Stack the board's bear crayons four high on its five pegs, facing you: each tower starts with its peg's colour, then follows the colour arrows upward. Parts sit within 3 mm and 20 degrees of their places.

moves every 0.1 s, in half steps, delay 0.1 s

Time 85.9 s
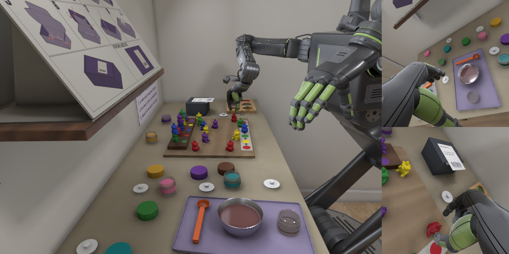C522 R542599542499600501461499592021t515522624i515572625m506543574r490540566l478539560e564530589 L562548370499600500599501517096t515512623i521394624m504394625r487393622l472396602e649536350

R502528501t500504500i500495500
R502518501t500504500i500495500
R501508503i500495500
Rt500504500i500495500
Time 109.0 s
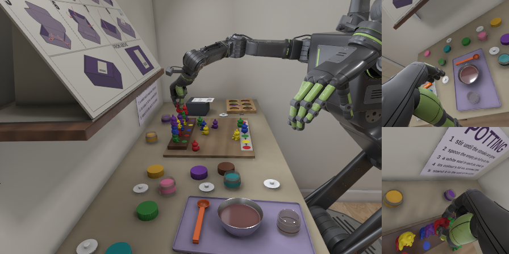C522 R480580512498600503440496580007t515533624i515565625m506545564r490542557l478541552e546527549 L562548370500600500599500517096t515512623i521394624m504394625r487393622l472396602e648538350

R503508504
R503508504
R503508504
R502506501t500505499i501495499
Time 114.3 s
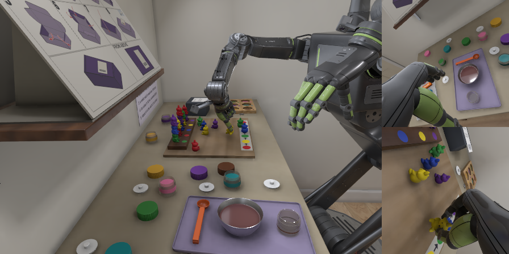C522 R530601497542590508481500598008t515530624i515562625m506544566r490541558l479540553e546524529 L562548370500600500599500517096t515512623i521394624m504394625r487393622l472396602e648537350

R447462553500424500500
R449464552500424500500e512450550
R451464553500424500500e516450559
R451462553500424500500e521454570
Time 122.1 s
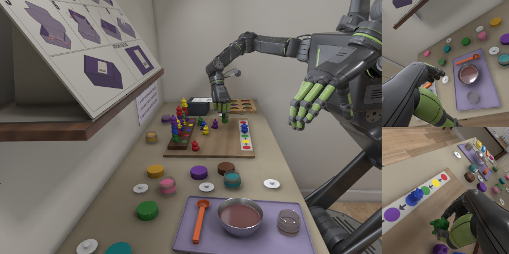C522 R527596515500600501512501401009t515529624i516562625m507544565r491541559l479541553e567526592 L562548370500600500599500517096t515512623i521394624m504394625r487393622l472396602e648537350

R395446464502562501500e466454445
R393446463502562501500e467454439
R393450463502562501500e465454426
R395456464502562501500
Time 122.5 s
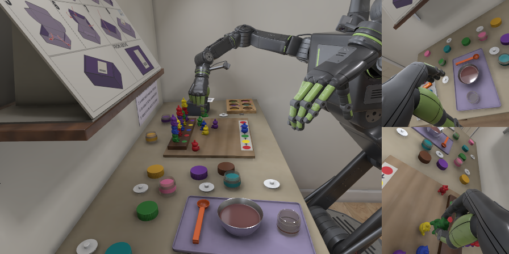C522 R504584507502600502466502406009t515529624i516562625m507545565r490542558l478542552e560517580 L562548370500600500599500517096t515512623i521394624m504394625r487393622l472396602e648537350

R400468467504558502500e467480418
R411484471502552501500
R440502481502536501500
R468510492501518503500
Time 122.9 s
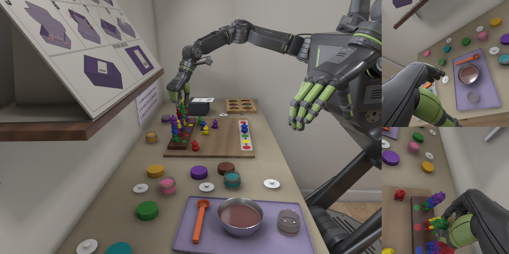C522 R482578499504600502430504428009t515529624i516562625m507545565r490542558l478542552e553512563 L562548370500600500599500517096t515512623i521394624m504394625r487393622l472396602e648538350

R489510499501508503500
hold
hold
hold
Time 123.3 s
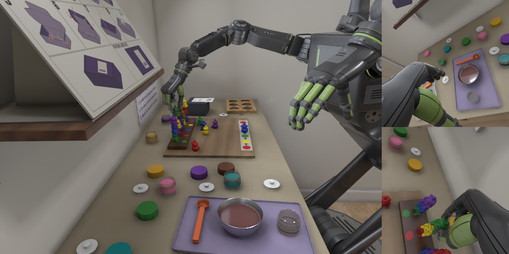C522 R478579497503600502424504435009t515529624i516562625m507545565r490542558l478542552e551512558 L562548370500600500599500517096t515512623i521394624m504394625r487393622l472396602e648537350

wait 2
R503498504
R502500505
hold
R501498503
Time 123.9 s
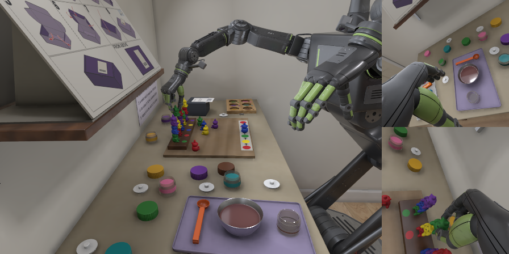C522 R478580497503600503424504435009t515529624i516562625m507545565r490542558l478542552e551512559 L562548370500600500599500517096t515512623i521394624m504394625r487393622l472396602e648537350

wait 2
R504500502
R504502502499498497500
R504502502497496496500
R504502502
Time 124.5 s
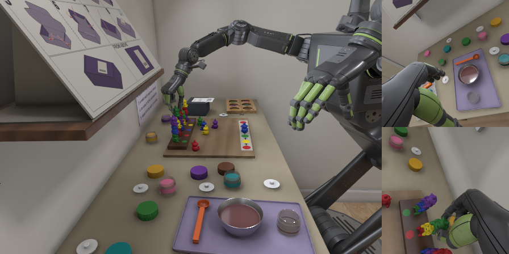C522 R478580497503600503425504434009t515529624i516562625m507545565r490542558l478542552e551513559 L562548370500600500599500517096t515512623i521394624m504394625r487393622l472396602e648537350

R504504502498498499500
R504508502
R502508501
R502508501
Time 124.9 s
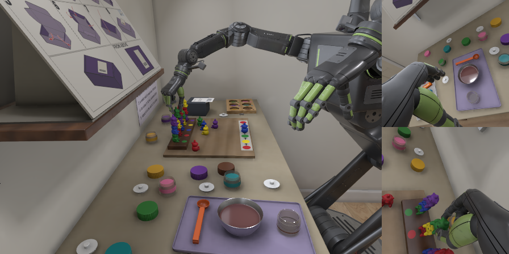C522 R478581497505600501426504433009t515529624i516562625m507545565r490542558l478542552e551515559 L562548370500600500599500517096t515512623i521394624m504394625r487393622l472396602e648537350

R501508503
R503508504
R503504504t500503499i500497499
R504502502t500499500i500499500
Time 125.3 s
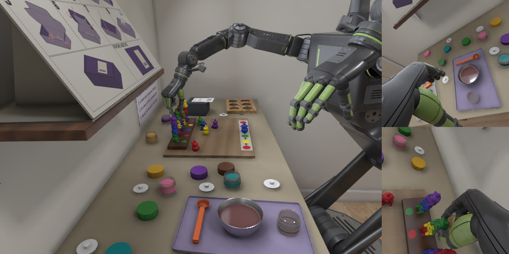C522 R478584497505600501426504433009t515529624i516562625m507545565r490542558l478542552e550516559 L562548370500600500599500517096t515512623i521394624m504394625r487393622l472396602e648537350

R502498501t500498500i500502500
R502494501t500496500i500504500
R501492503t500492500i500510500m500500502r500500502l500500502
Rt500494500m500498504r500499504l500498504
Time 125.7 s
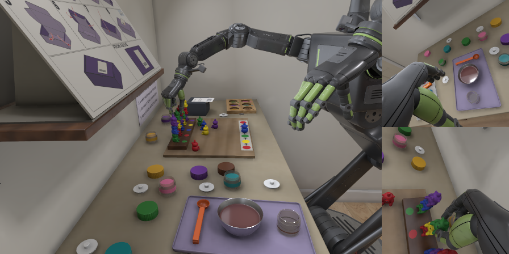C522 R478584497505600501426504433012t515527624i516564625m507545565r490542558l478542552e550516559 L562548370500600500599500517096t515512623i521394624m504394625r487393622l472396602e648537350

Rm500499503r500500504l500499503
Rm499500506r500500504l501498503
Rm499500506r500501503l501499503
R502494501r500500502
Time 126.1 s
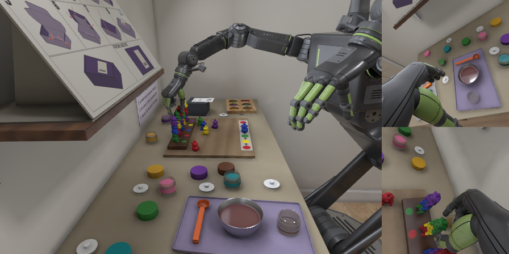C522 R478583497505600501426504433022t515521624i515572625m506544570r490541563l478540556e550516559 L562548370500600500599500517096t515512623i521394624m504394625r487393622l472396602e648537350

R502484501m500500502r500500502
R504464502500498500500m500500501l500500502
R508446506500494500500r500499501
R520446518499480502500r500499501
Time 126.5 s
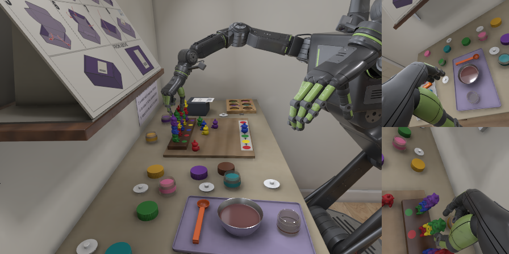C522 R478580497505600502426505433022t515521624i516573625m506543574r490541565l479539559e551515559 L562548370500600500599500517096t515512623i521394624m504394625r487393622l472396602e648537350

R539464532499458502500
R552490546499440502500
R563512552497430501500e516540559
R566538554497424501500e515548551
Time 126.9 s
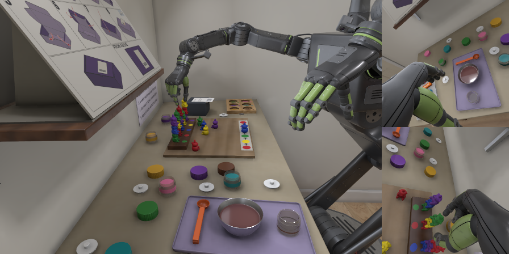C522 R485572503502600502447503415022t515521624i516573625m506543574r490540566l478539560e554516569 L562548370500600500599500517096t515512623i521394624m504394625r487393622l472396602e648537350

R568566555497422501500e510554540
R566584554498424499500
R566586551498428499500
R552570542497442501500
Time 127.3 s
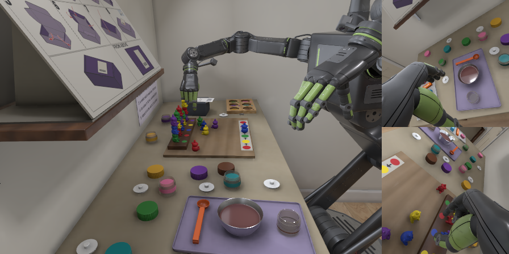C522 R499585514500600501500501400022t515521624i516573625m506543574r490540566l478539560e557527578 L562548370499600500599501517096t515512623i521394624m504394625r487393622l472396602e648536350

R533544527498462499500
R516520513498480499500
R507506504
hold
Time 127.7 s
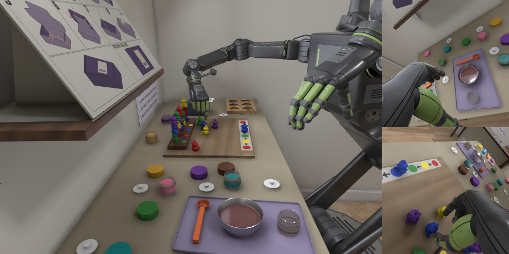C522 R506595521500600500531500405022t515521624i516573625m506543574r490540566l478539560e557534580 L562548370500600500599500517096t515512623i521394624m504394625r487393622l472396602e648537350

hold
hold
R501514503
R499530502t500505500i500496500
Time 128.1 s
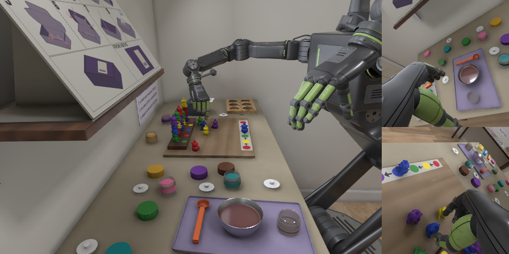C522 R507596521500600500531500405022t515521624i516573625m506543574r490540566l478539560e557534580 L562548370500600500599500517096t515512623i521394624m504394625r487393622l472396602e648537350

R501538503503500499500e493510492
R502536501t500505500i500496500
R502526501t500505500i500495500
R502516501t500504500
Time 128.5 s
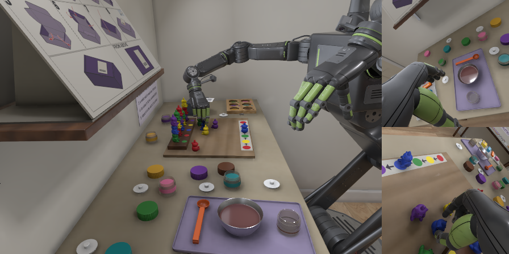C522 R506605521501600501531501405014t515526624i516568625m506543574r490540566l478539560e556538579 L562548370500600500599500517096t515512623i521394624m504394625r487393622l472396602e648537350

R502506501t500504500i500495500
Rt500504500i500495500
Rt500504500i500495500
Rt500501500i500498500
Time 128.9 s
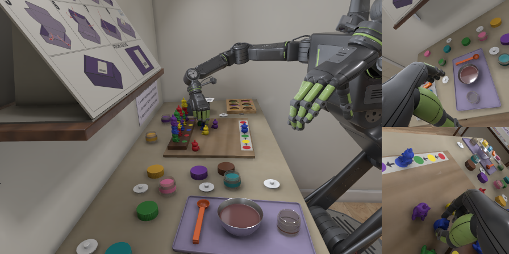C522 R506606521501600501531501405009t515530625i516564626m506543574r490540566l478539560e556538579 L562548370500600500599500517096t515512623i521394624m504394625r487393622l472396602e648537350

Rt500505498i500495498m500500499r500500499l501500499
Rt500507498i500493498m500500497r500500497l501500497
Rt500509498i501492498
R499496502500504500500m500500497r500500497
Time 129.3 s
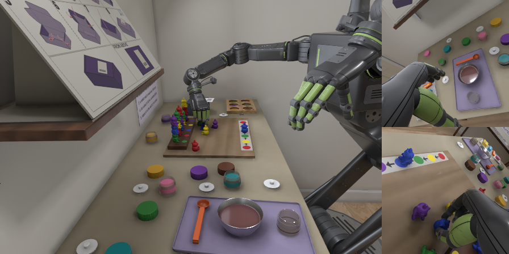C522 R506606521501600501531501405008t515531624i515563625m506543572r490540564l479539558e556538579 L562548370500600500599500517096t515512623i521394624m504394625r487393622l472396602e648537350

R496492503500512500500i501492498m500500497r500500497l501500497
R493482505499530502500m500500497
R488474505500548500500m500500497r500500497
R482468508500564500500m500500497r500501497l500501498e525470534
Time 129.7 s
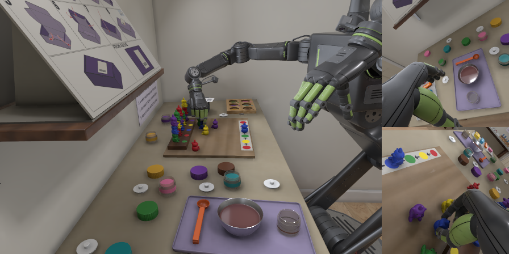C522 R505603521501600501511501401007t515531625i515563626m506544569r490540561l479539555e559536583 L562548370500600500599500517096t515512623i521394624m504394625r487393622l472396602e648537350

R479468509500574500500e528464536
R477466508500580500500m500500497e529458531
R478466507498580499500m500501498r500501499l500501499e524452522
R478466507498578499500e516444509
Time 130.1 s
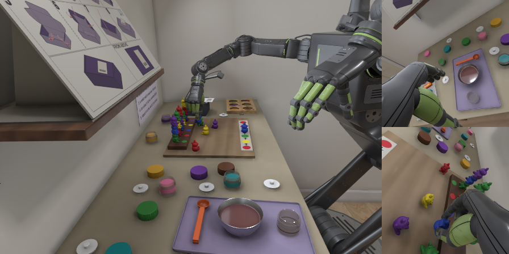C522 R500596523501600501456501410007t515531625i515563626m506544565r490541558l479540553e564527589 L562548370500600500599500517096t515512623i521394624m504394625r487393622l472396602e648537350

R480468507500574500500
R483468507500570500500
R483470507500568500500e502468492
R483472507500568500500e497498496
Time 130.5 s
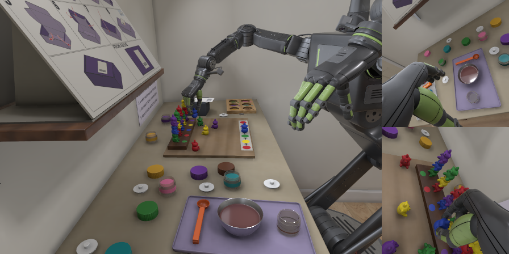C522 R496591524501600500420501440008t515531625i515563626m506545565r490541558l479541553e566518588 L562548370500600500599500517096t515512623i521394624m504394625r487393622l472396602e648537350

R480472507501574498500e490506490
R477468508500580500500
R476464507500582500500
R476464507500584500500
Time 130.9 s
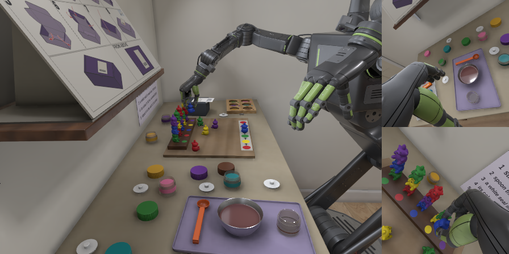C522 R491585525501600499400501491008t515531625i515563626m506545565r490541558l479541553e564517585 L562548370500600500599500517096t515512623i521394624m504394625r487393622l472396602e648537350

R476468507500584500500e468470437
R477472508500582500500
R477480508500582500500
R478488507500578500500
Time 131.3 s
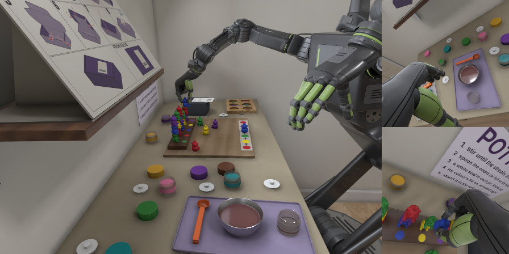C522 R486578527501600498413502549008t515531625i515563626m506545565r490541558l479541553e557511573 L562548370499600500599500517096t515512623i521394624m504394625r487393622l472396602e648537350

R481494506500568500500e472500430
R486498506500554500500
R493506505500534500500
R498512504500516500500
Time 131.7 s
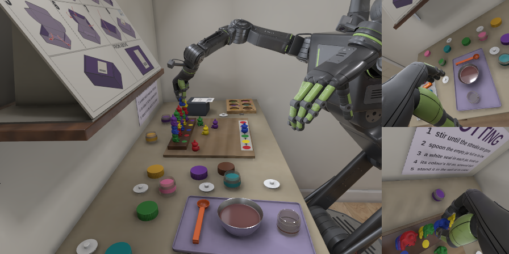C522 R482578527500600497444502583008t515531625i515563626m506545565r490541558l479541553e552512559 L562548370500600500599500517096t515512623i521394624m504394625r487393622l472396602e648537350

hold
hold
R501498503500500500500
hold
hold
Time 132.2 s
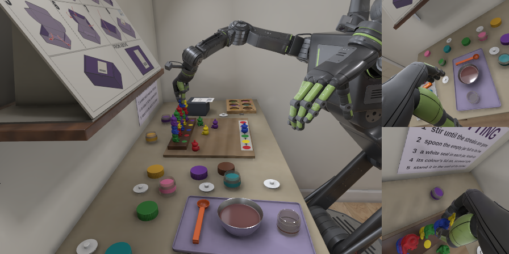C522 R481579528500600498448502585008t515531625i515563626m506545565r490541558l479541553e550513557 L562548370499600500599501517096t515512623i521394624m504394625r487393622l472396602e648537350

R502500501502500501500
R504502497505500503500
R505506496510500503500
R503510499
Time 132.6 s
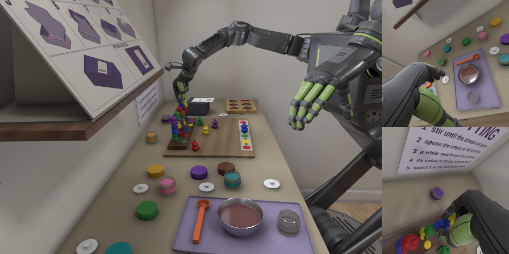C522 R481580527499600499448500585008t515531625i515563626m506545565r490541558l479541553e550513556 L562548370500600500599500517096t515512623i521394624m504394625r487393622l472396602e648537350

R501510503
R503508504
R503508504
R502508501
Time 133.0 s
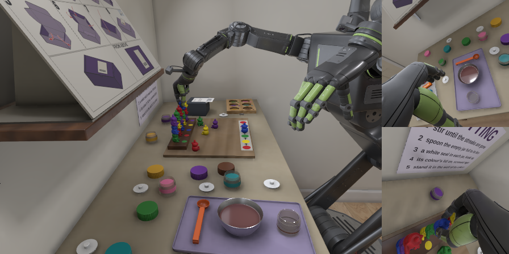C522 R481582527498600502448497585008t515531625i515563626m506545565r490541558l479541553e550514555 L562548370500600500599500517096t515512623i521394624m504394625r487393622l472396602e648537350

R502506501t500505499i501495499
R502504501t500501500i500499500
Rt500498500i500502500
R501496503t500496500i500503500
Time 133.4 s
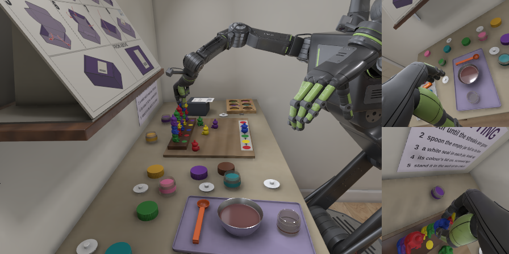C522 R481584527498600502448497585009t515531625i515564626m506545565r490541558l479541553e549515555 L562548370500600500599500517096t515512623i521394624m504394625r487393622l472396602e648537350

R503492504t500493500i500506500m500500501r500500501l500500501
Rt500491500i500508500m500499505r500498503l500499503
Rt500494500m500500504l500499504
Rm500501504r500498503l500500503
